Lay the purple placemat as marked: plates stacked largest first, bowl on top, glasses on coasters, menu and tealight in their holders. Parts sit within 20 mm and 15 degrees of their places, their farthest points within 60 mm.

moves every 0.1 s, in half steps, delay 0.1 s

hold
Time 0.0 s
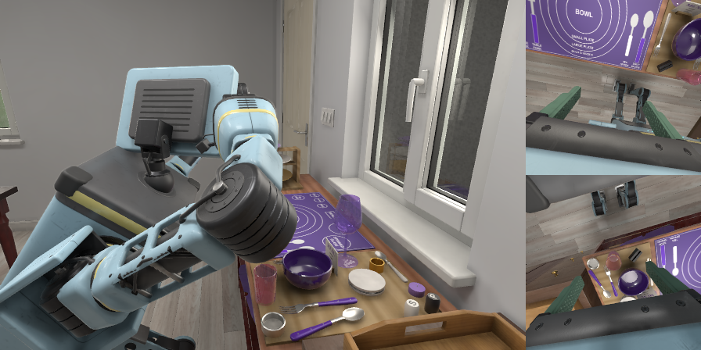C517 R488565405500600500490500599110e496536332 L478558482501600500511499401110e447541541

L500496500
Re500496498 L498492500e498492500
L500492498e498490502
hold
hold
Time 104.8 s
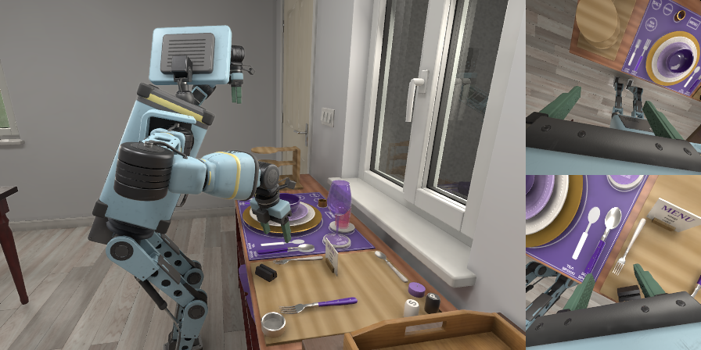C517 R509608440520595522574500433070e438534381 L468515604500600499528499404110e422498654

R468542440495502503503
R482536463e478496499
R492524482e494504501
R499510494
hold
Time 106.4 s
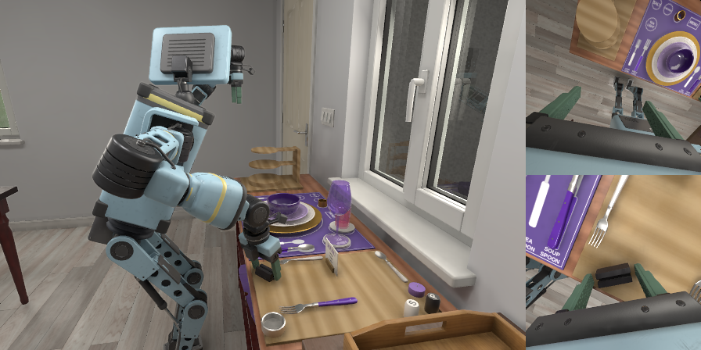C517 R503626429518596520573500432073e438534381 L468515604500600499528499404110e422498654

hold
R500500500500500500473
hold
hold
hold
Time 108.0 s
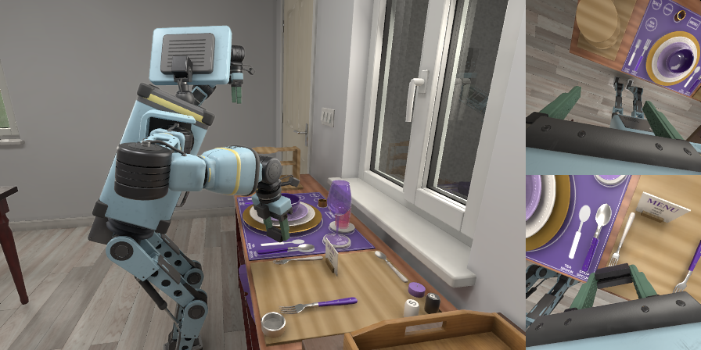C517 R514600446519597517565500424055e449537382 L468515604501600500528499404110e422498654

R554460580500514500500
R556462580500516500500
R556468580500516500500
R557474582500514500500
R557478584500514500500
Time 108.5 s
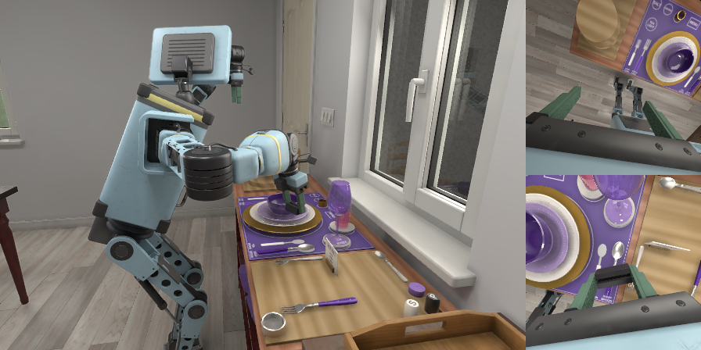C517 R529590468520597514554501416055e478541394 L468515604500600500528499404110e422498654

R557484584500516498500e591500569
R559490585500516498500
R559496585500516498500
R559502587500516500500
R559510585500516500500
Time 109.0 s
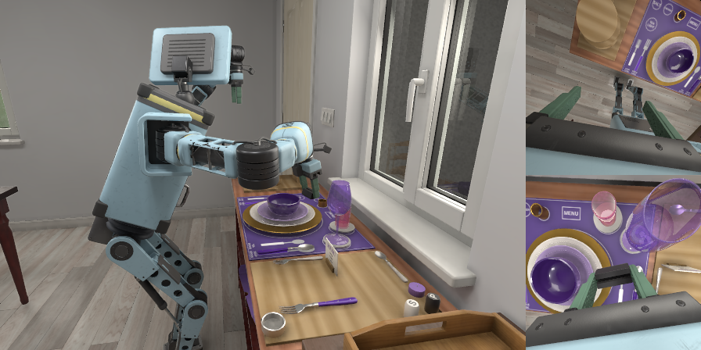C517 R545588491522597510541501409055e501542415 L468515604500600500528499404110e422498653

R559516585500514498500
R557522582500514498500
R557526582500516498500e539506591
R556532580501516496500
R556536578501514496500
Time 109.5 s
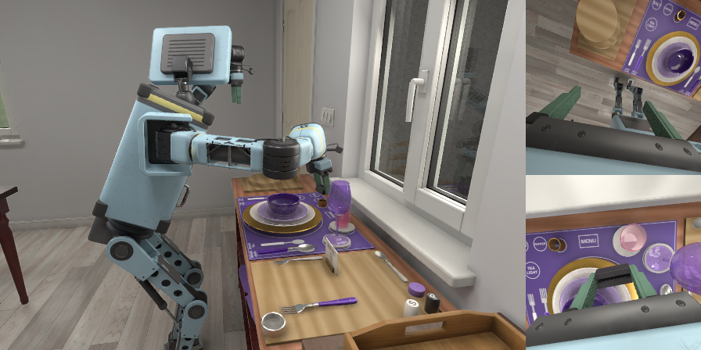C517 R560594515524597507527500404055e513544441 L468515604501600500528499404110e422498653

R555546576500512498500
R552554571500512498500
R542568559500512498500
R535578547500508498500
R521578527500504498500
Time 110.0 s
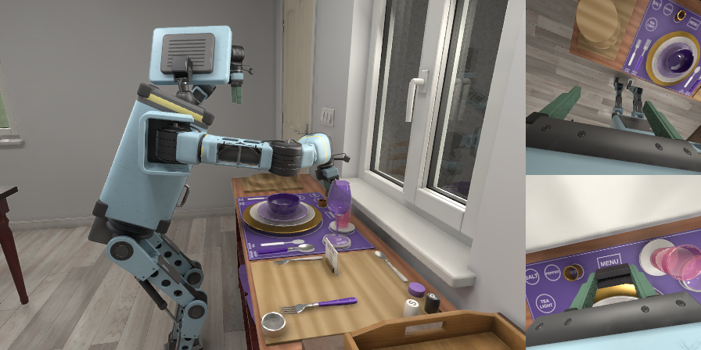C517 R573610533525597504516500401055e516552466 L468515604500600500528499404110e422498654

R510568510500502498500
R504554501
R500544498
R500536498
R500532500
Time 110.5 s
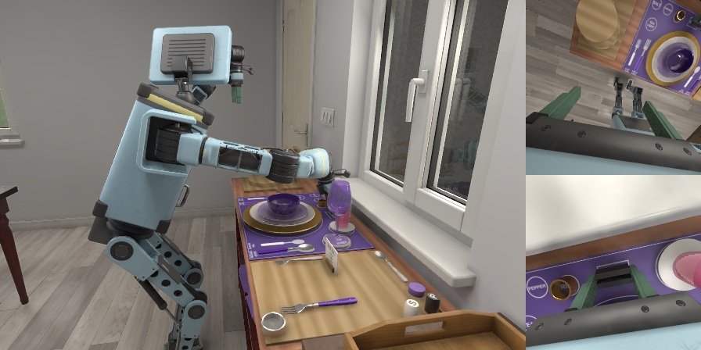C517 R574625534526597504515500401055e514559471 L468515604500600499528499404110e422498653

R500518500
hold
R500500500
hold
R500500500500500500514
hold
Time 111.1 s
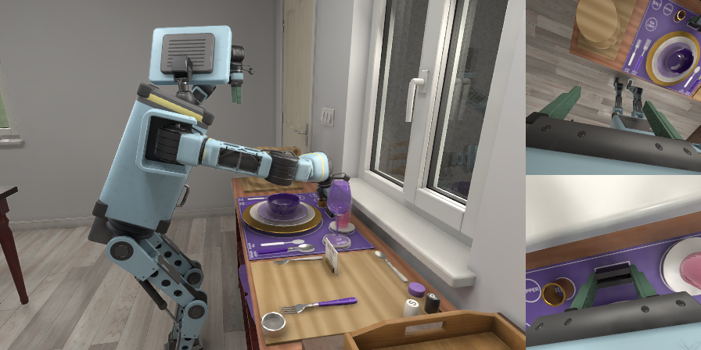C517 R574627534526596504515500401056e514560471 L468515604500600499528499404110e422498654

hold
hold
R500496500
R500482500
R500462498
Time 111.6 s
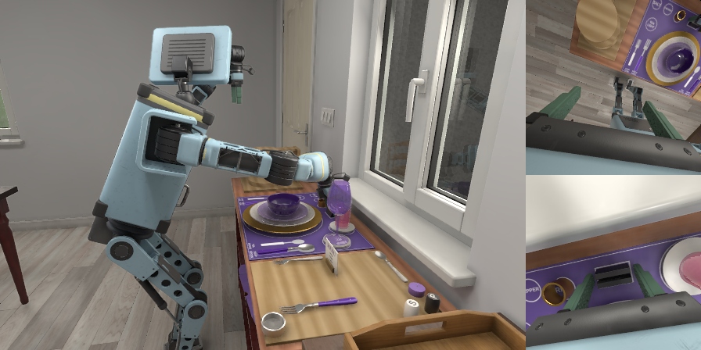C517 R574625534526596504515500401069e514559471 L468515604500600499528499404110e422498654

R497442495500502500500
R490428490502506500497
R469426475505514503500
R446432457509524506496
R435442444512530509500e496474407
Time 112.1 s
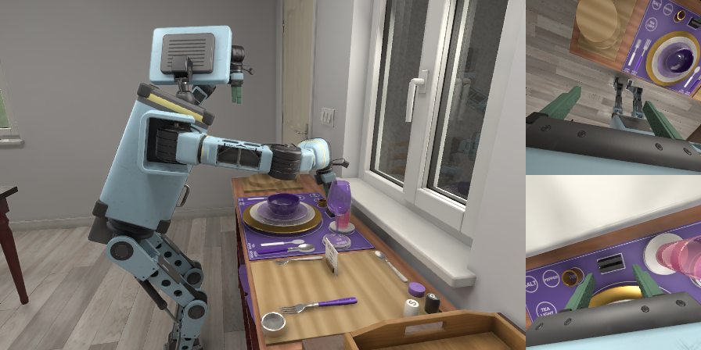C517 R567607529525597505505504400062e516552458 L468515604500600499528499404110e422498654

R430448439514532509496
R432458438512532511500
R436460437512534511496
R443464434511534513500
R448468431511534513496
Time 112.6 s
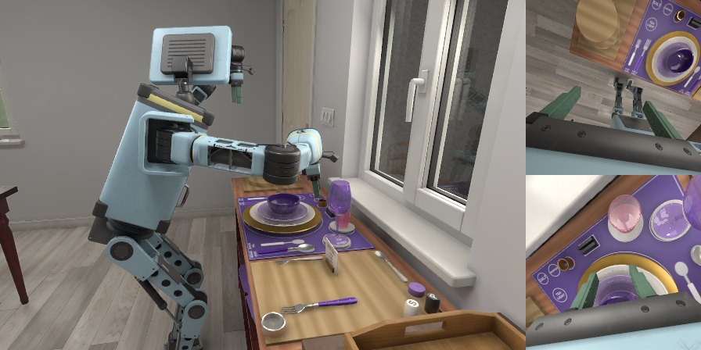C517 R550595512519598511474515405054e511548434 L468515604500600499528499404110e422498654

R454474428510534512500
R462478430510534512496
R469480429510534512500
R473484426510534512496
R480488424509534514500
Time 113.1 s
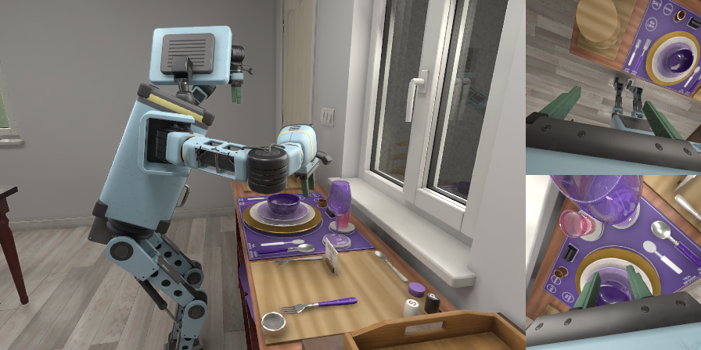C517 R540589492513598515443520420042e500546414 L468515604500600499528499404110e422498653

R488492426507534514497
R494496425507534514500
R499498422507532514496
R506502419507532514500e456486459
R512506419505534513496
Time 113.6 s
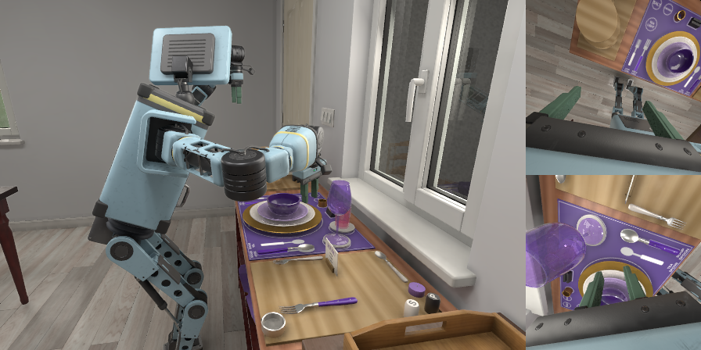C517 R539588470505598519419516444035e487544401 L468515604500600499528499404110e422498654

R518510418505534513500
R523516417505534513496
R529520414505534513500
R533526415505532513497
R533538423503528513500
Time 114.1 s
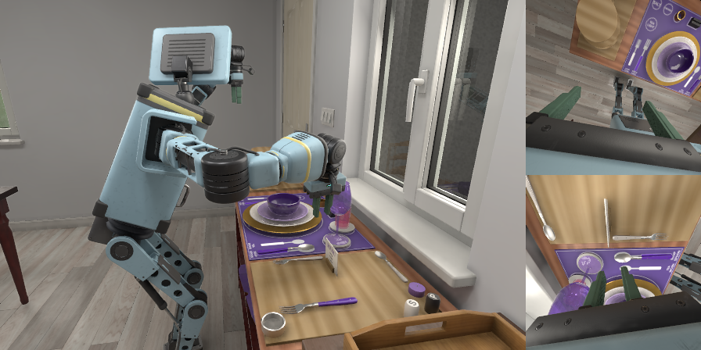C517 R546592448499597524404506473024e480544395 L468515604500600499528499404110e422498654

R528550437502524511500
R517548463501516506500
R508538483
R503520495
R500506498500500500500
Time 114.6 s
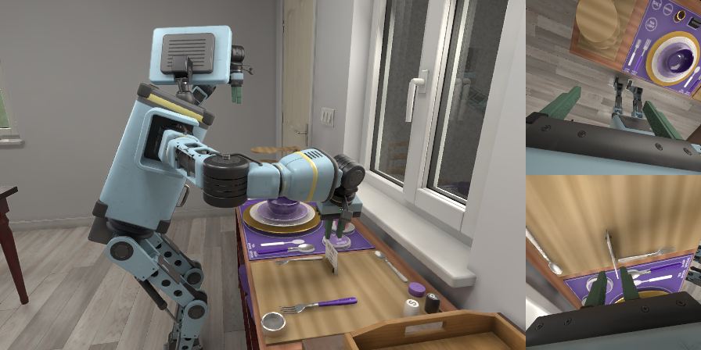C517 R551603438497597525401501485024e481546396 L468515604500600499528499404110e422498654

hold
hold
R500512502
R500526502
R500538500
R498542500
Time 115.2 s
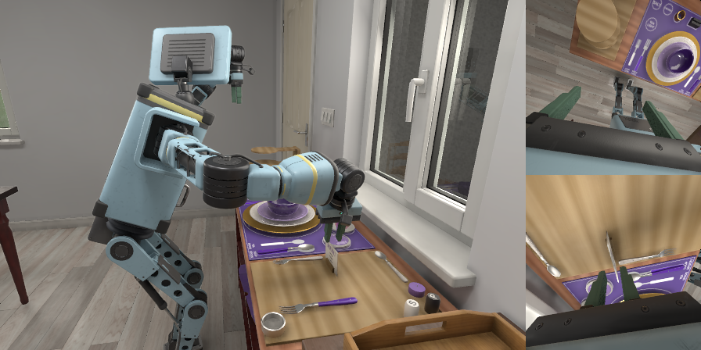C517 R551607438497597526401501485024e481547396 L468515604500600499528499404110e422498654

R498538502
R500528502
R500514500
hold
hold
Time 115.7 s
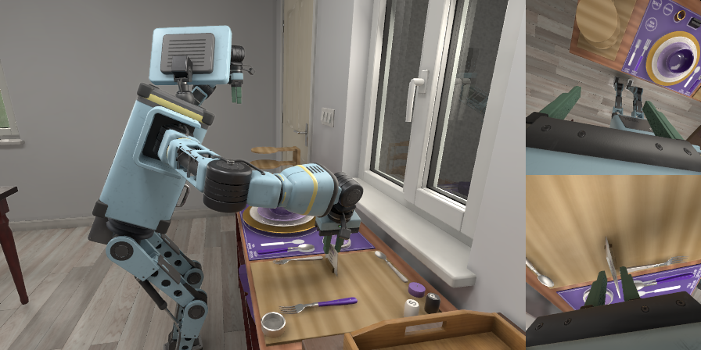C517 R550614438497597526401500485024e481549396 L468515604500600499528499404110e422498654

R502500500500500500476
hold
hold
hold
hold
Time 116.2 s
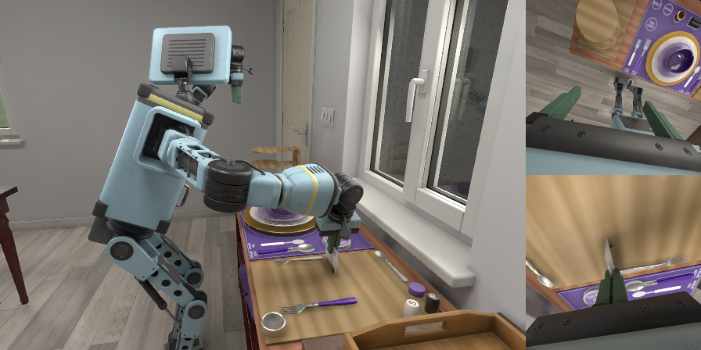C517 R551614438497597526401500485001e481549396 L468515604500600499528499404110e422498654

hold
R500482500
R500462500
R498442502
R494432509500500502500
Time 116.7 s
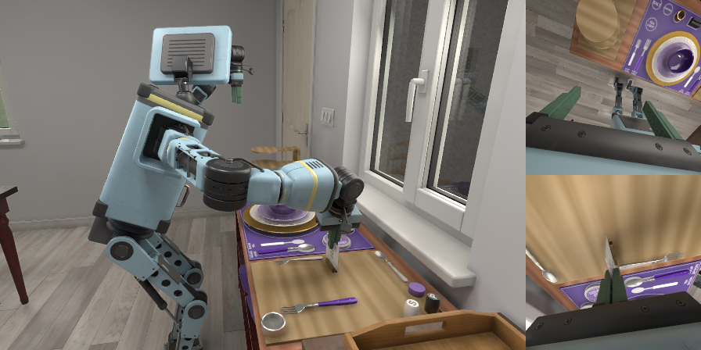C517 R550607439497597526401501485001e481547396 L468515604500600499528499404110e422498654

R487430530e500478498
R477438556
R468454579
R463470592
R464478598
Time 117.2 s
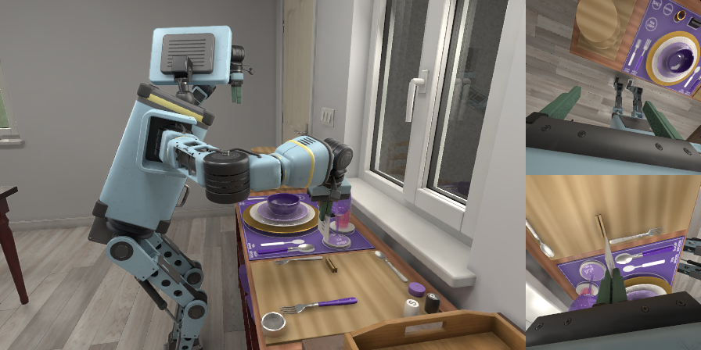C517 R543592455496597525401500485001e482544396 L468515604500600499528499404110e422498653

R471482602
R478486606
R489490606e551504546
R499494606e559502558
R509498605
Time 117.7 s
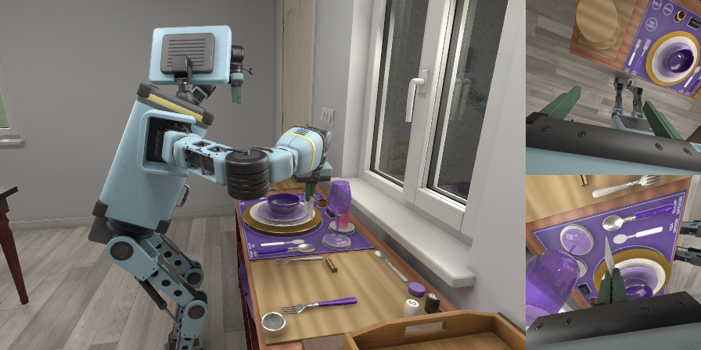C517 R538589483496597525401500485001e495545408 L468515604501600500528499404110e422498654

R522506603
R535506602
R544512596
R553516592
R561520585
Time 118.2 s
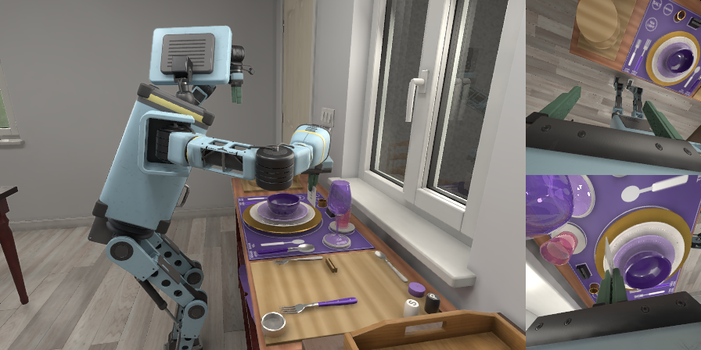C517 R548591511495597525401499485001e510548432 L468515604500600500528499404110e422498653

R569524579
R574528574
R577530566
R571536557
R561544546
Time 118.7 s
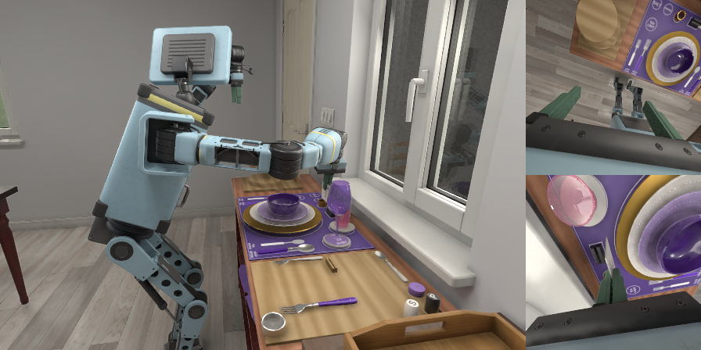C517 R567599531495597525401499485001e516550461 L468515604500600500528499404110e422498653

R541544530
R522538513
R510524500
hold
R500500500500500498500
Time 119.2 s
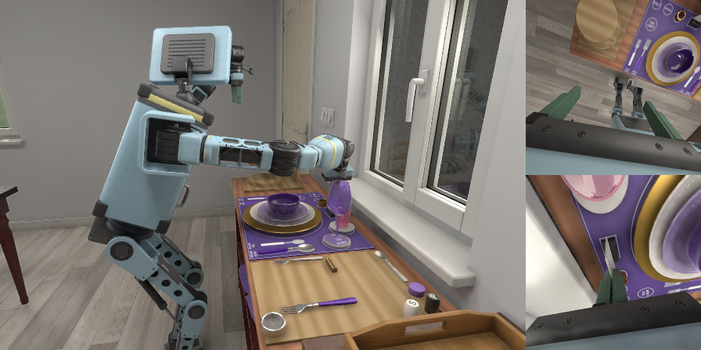C517 R573606535495597525401499485001e516552472 L468515604500600500528499404110e422498653

R500500500
R500502500
R502510500
R502520500500500498500
R500524500
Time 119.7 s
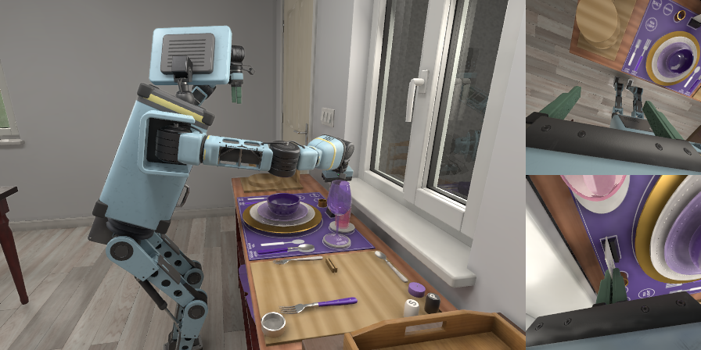C517 R573609535496597525401500485001e515553471 L468515604500600499528499404110e422498653

R500524500
R500522500
R500518500
R500510500
hold
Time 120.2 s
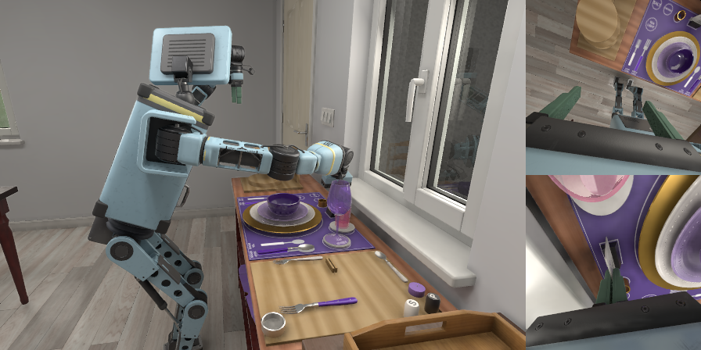C517 R573614535497597525401501485001e515556472 L468515604500600499528499404110e422498653

hold
R500500500502500500515
hold
R500500500500500500500
hold
R500498500
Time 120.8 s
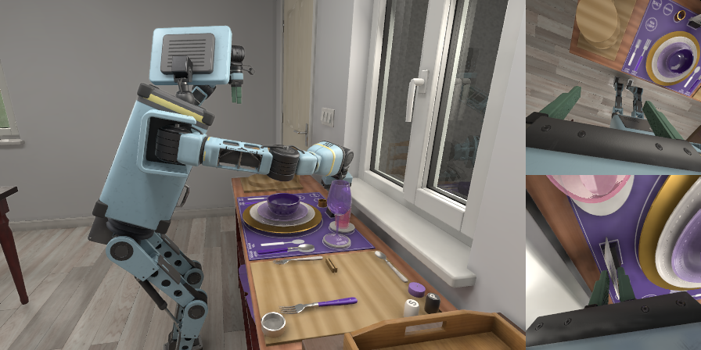C517 R573614535497596526401501485016e515556472 L468515604500600499528499404110e422498653

R500484500
R500464500
R500450500
R503444497
R513450480498496498500
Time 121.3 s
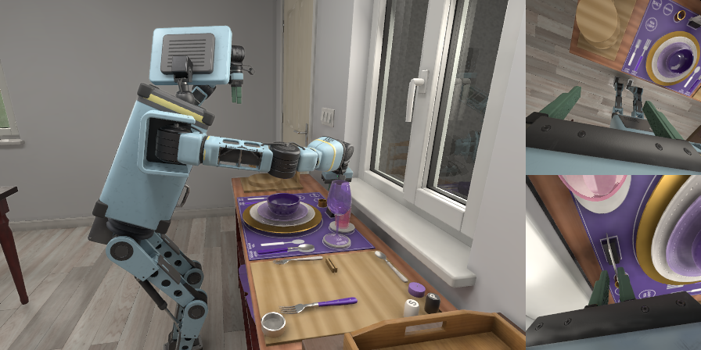C517 R573606535497597526401501485016e516551470 L468515604500600499528499404110e422498653

R526460459498490491503
R540472433497484487500
R551478417493480484500
R555482410493478484500
R553484407493478484504
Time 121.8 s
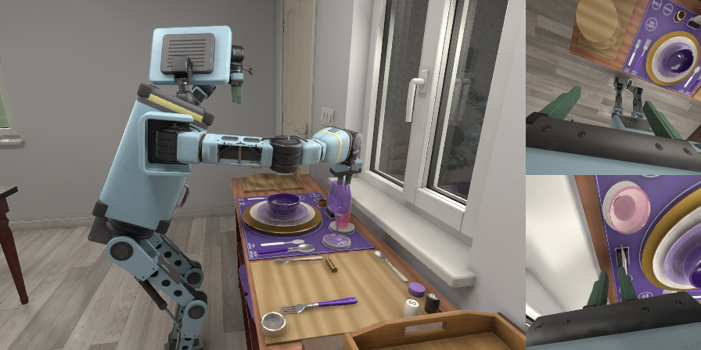C517 R583596519504597523405510472019e517546462 L468515604500600499528499404110e422498653

R550488405491478484500
R546490404490476481500
R543492399490476481500
R537492400489476483504
R533494397489476483500
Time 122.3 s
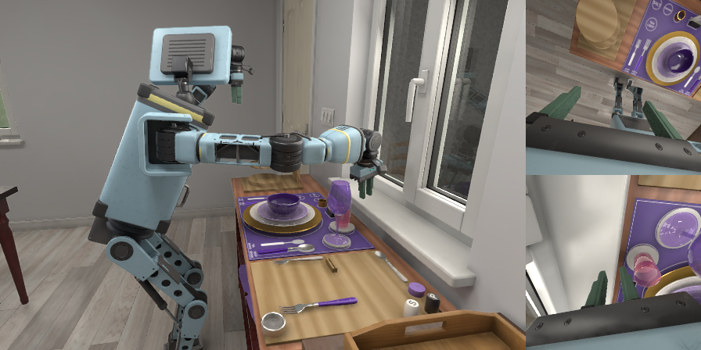C517 R596593493515597517416522451027e516544452 L468515604500600499528499404110e422498653

R529496398487476483500
R523500397487476483500
R517500395487476485505
R512502392485476484500
R507504395485476484500
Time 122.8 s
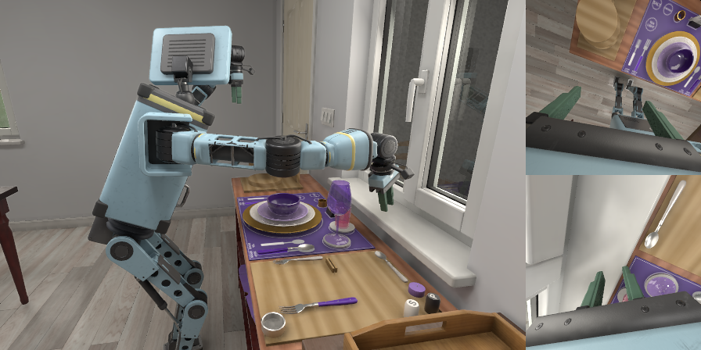C517 R602593464527596511434527430032e512544436 L468515604500600499528499404110e422498653

R501508394485476484500
R497508395485476484504
R491510395485478486500
R486512397485478486500
R482514398483478486500e455500435
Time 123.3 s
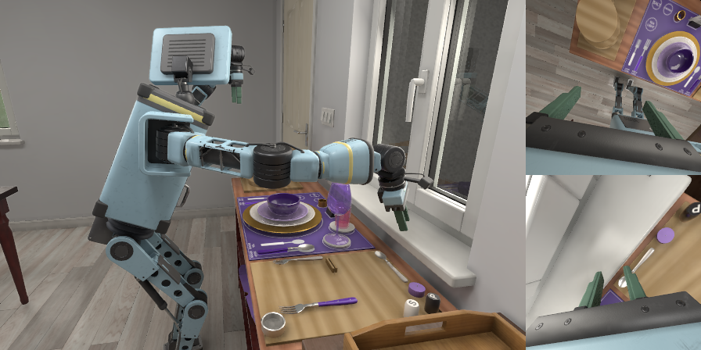C517 R602595435539592504455523414036e503546418 L468515604500600499528499404110e422498653

R477514399483480486504
R471516399484480488500
R467520400484480488500
R466520404482480488500
R462522405482482490504
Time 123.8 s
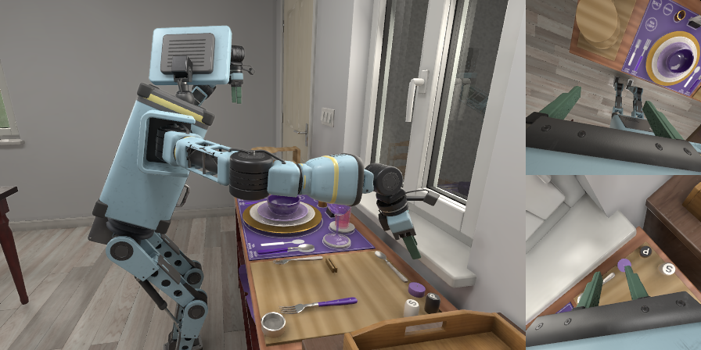C517 R595600407550586499475513404040e488546402 L468515604500600499528499404110e422498654

R464530414484484490500
R470536424485486493500
R481538449489490495500
R489534475495494497500
R496520491
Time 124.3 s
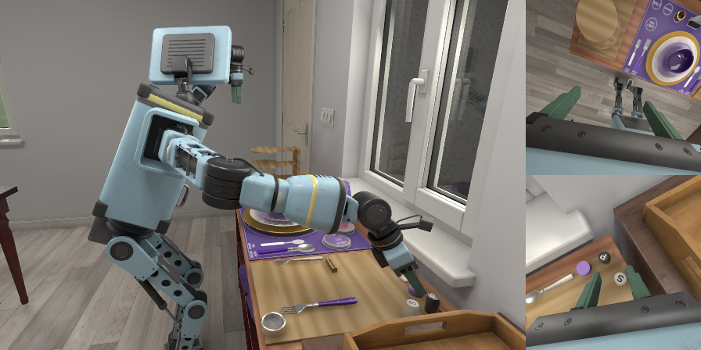C517 R587609388557582494489501401044e480548396 L468515604500600499528499404110e422498654

hold
hold
R500500502
R500502502
R500514500
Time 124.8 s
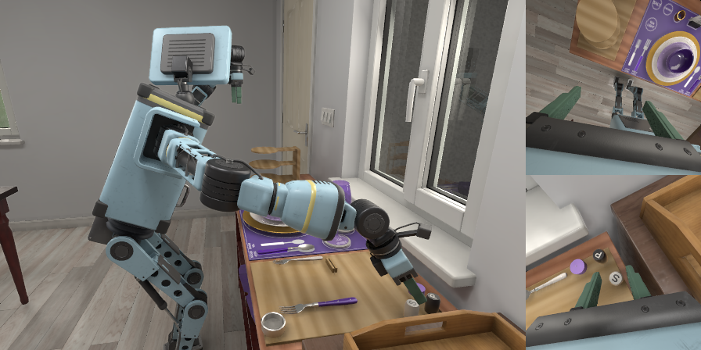C517 R587610387557582494489501401044e480548395 L468515604500600499528499404110e422498653

R500530500
R500544502
R500548502
R498544500
R500534500
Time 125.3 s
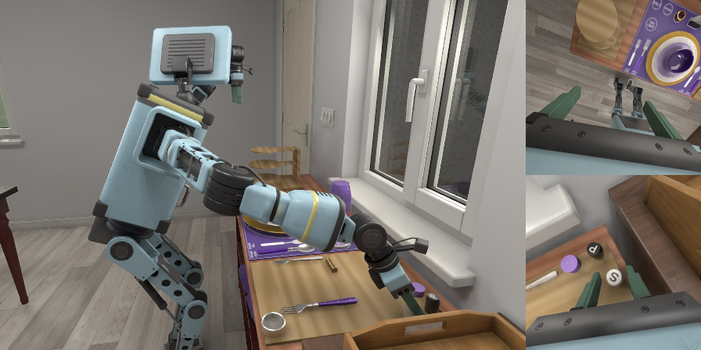C517 R587621388557582494489501401044e482552397 L468515604500600499528499404110e422498653

R500520500
hold
hold
R500498500500500498477
hold
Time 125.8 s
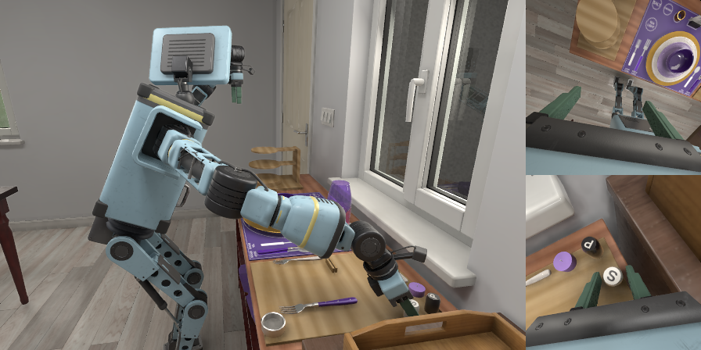C517 R587623388558581495489501401044e482553398 L468515604500600499528499404110e422498653

R500500500500500500500
hold
hold
hold
R500480500
R501460504500500500490
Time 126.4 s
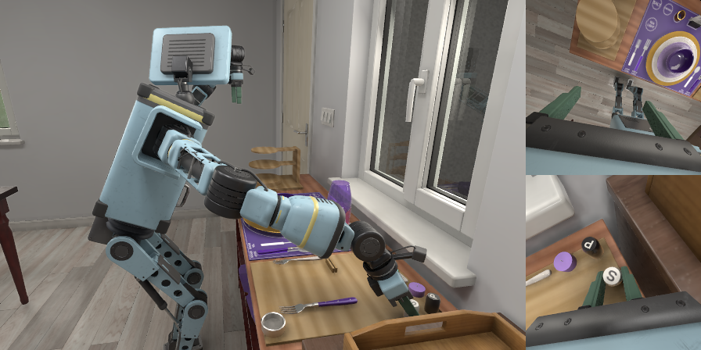C517 R587622388558581495489501401028e482552398 L468515604500600499528499404110e422498654

R506438520500498500500
R511426541500496502500
R517428563500494502500
R522442585500490502500e518480510
R524456595499488504500
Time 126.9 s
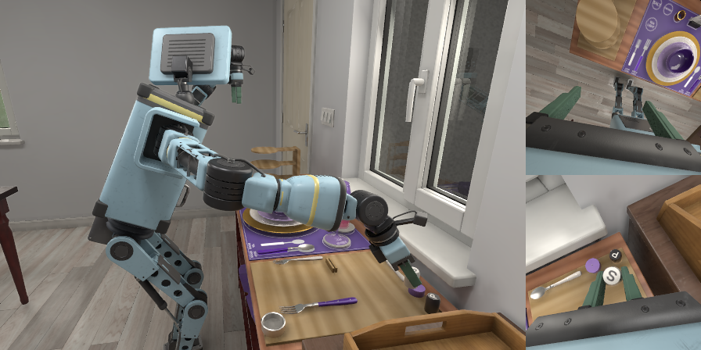C517 R590605401557582497494501400028e483547397 L468515604500600499528499404110e422498653

R525462598501488504500
R524468602502488502500
R524468602500488502500
R522472603500488502500
R518474602500488502500
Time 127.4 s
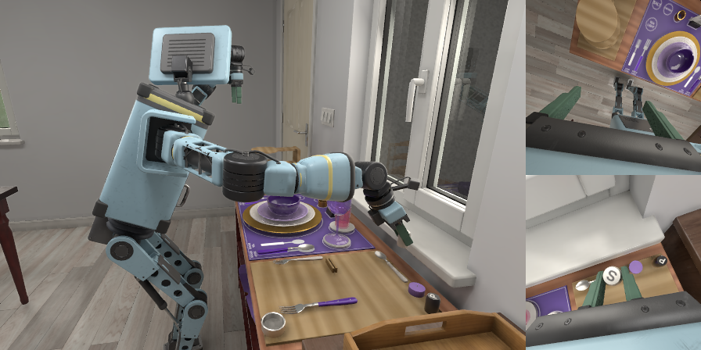C517 R596595429555584503505500400028e492546405 L468515604500600500528499404110e422498654

R516476604500488502500
R513476605502488502500
R513480607502486500500e538490543
R511482607500486500500
R505484608500488502500
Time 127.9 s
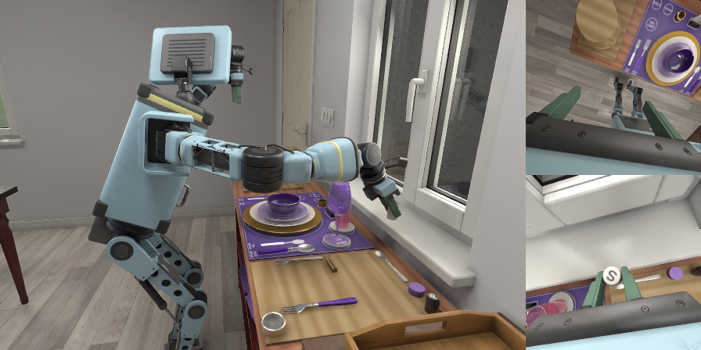C517 R600589458553584510517501402028e502544417 L468515604500600500528499404110e422498653

R502484609500488502500
R500486609500486500500
R498490608502486500500
R494494609502486500500
R492496609500486500500
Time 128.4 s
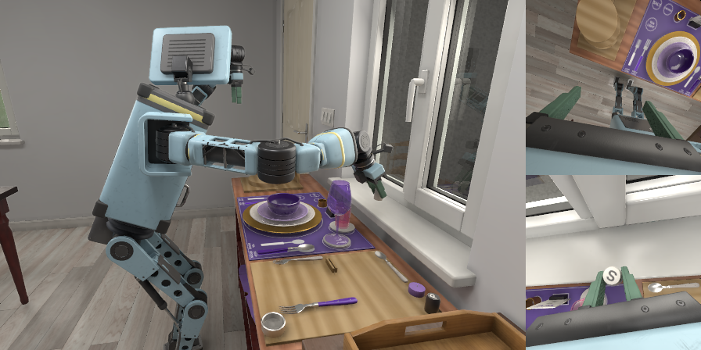C517 R599586488550585517530501405028e510544432 L468515604500600500528499404110e422498653

R490498608500486500500
R486500608500488500500e519494560
R482502609500488498500
R480502606502486498500
R478508606502486500500
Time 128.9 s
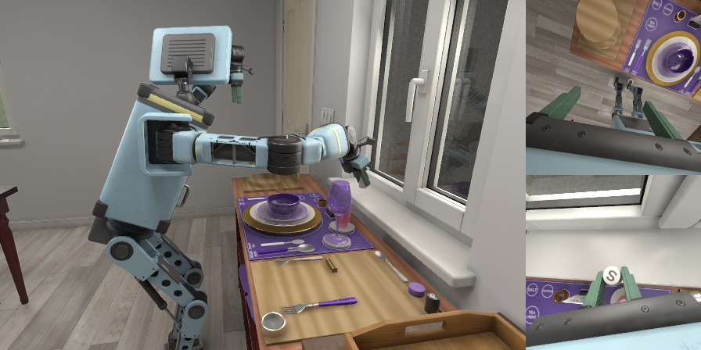C517 R595586517548585523542501409028e515544448 L468515604500600500528499404110e422498653

R475510605500486500500
R472512606500486498500
R471514604500488498500
R467516601502488498500
R465518603502488498500
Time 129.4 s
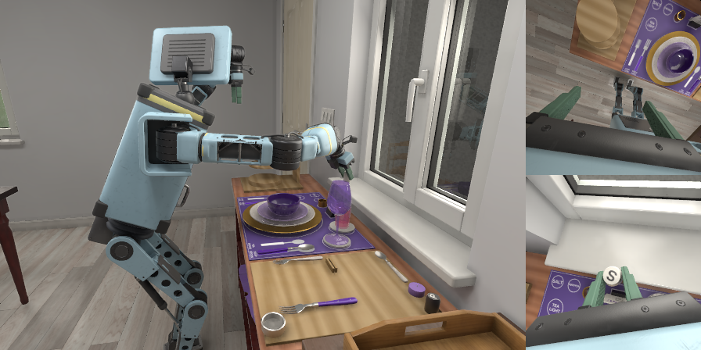C517 R587590546545584529552501415028e517546467 L468515604500600500528499404110e422498653

R461520600500488498500
R459522600500488498500
R458524597502488498500
R458526595503488497500
R457532593501488496500
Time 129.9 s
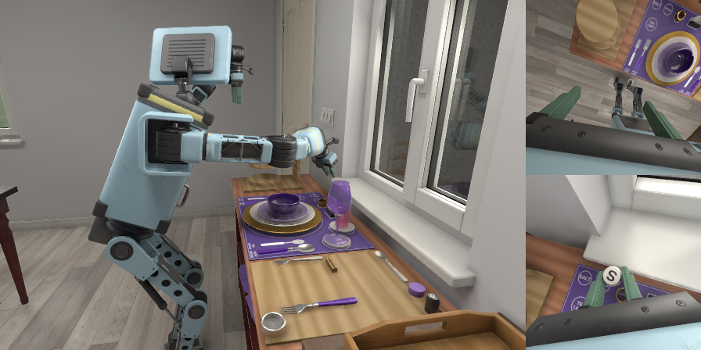C517 R576596573543583535562501421028e513550486 L468515604500600500528499404110e422498653

R455540592500488498500
R461552583500490498500
R468564569502492498500
R477570546502494498500
R488566524500496498500
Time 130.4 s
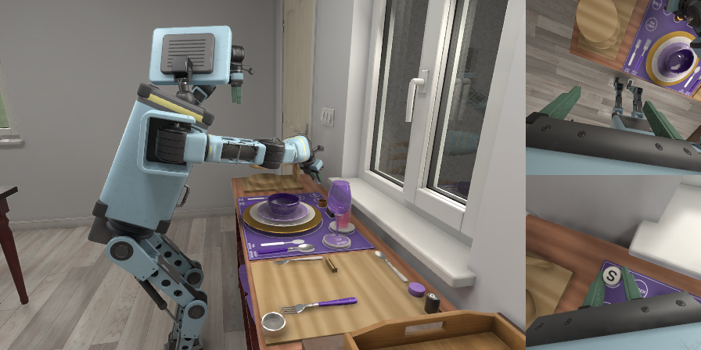C517 R566612593541582540568501427028e504557505 L468515604500600499528499404110e422498653

R496556509
R500544502
R500536498
R500532498
R500520500
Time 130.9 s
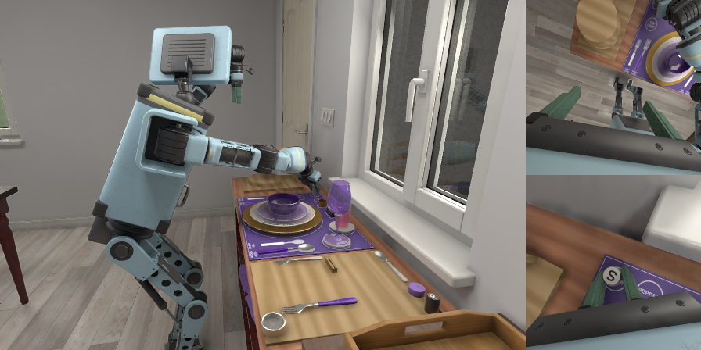C517 R565624594541582540569501428028e499563511 L468515604500600499528499404110e422498653

hold
hold
hold
R500500500500500500516
hold
hold
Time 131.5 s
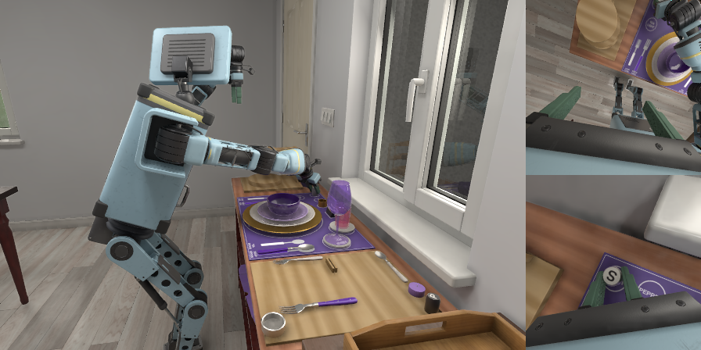C517 R565625594541582540569501428039e498563511 L468515604500600499528499404110e422498653

hold
R500490498
R500472498
R500448500
R500430502
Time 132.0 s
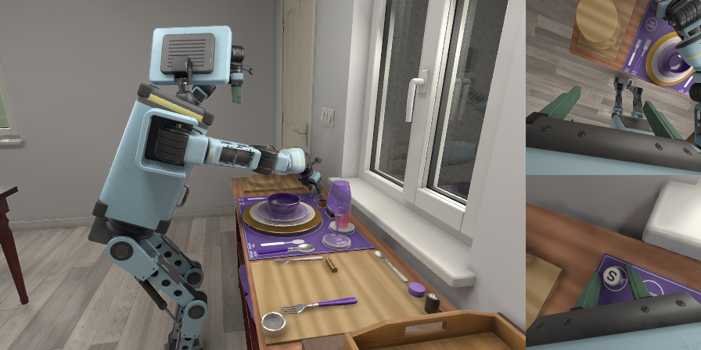C517 R565620594541582540569501428044e501560508 L468515604500600499528499404110e422498653

R503418486500502502500
R504416464500506502500
R507422440500510502500
R511432425499512504500e540456421
R513440413497514505500e532460419
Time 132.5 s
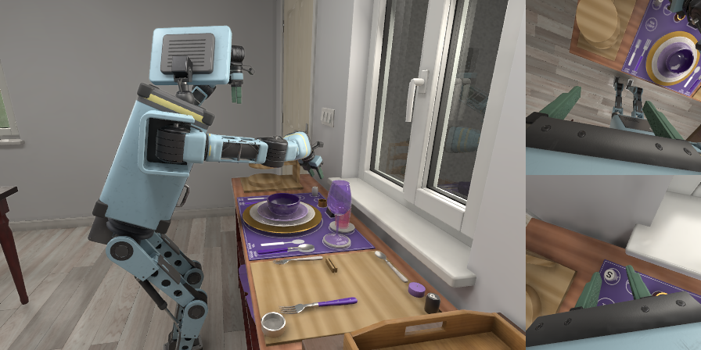C517 R567599585543582538565501424044e511549492 L468515604500600499528499404110e422498654

R513446407497514505500
R513452405499514506500
R514456403499516504500
R514458403497516503500
R514460401497516503500
